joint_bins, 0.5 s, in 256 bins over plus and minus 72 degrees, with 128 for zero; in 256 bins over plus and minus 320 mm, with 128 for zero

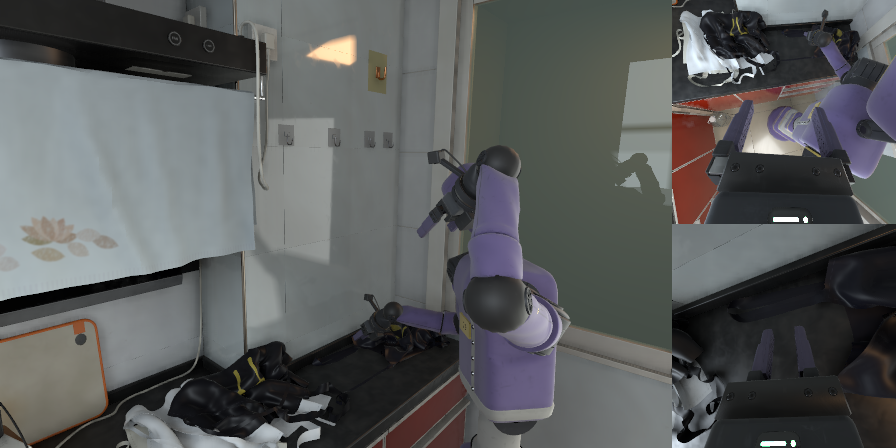R joints -19 29 30 105 12 -55 -135, 281 -460 896, 52 -50 -69, -78 -60 -16, 24. L joints 121 46 -34 113 -51 98 36, 191 77 1369, 31 -66 -68, -88 -47 6, 68. Torso joints 431. Camera 417 833 1506, -4 -98 -17, -100 4 1

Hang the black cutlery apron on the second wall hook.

163 121 102 100 111 137 131 90 129 128 128 128 128 128 128 255 128
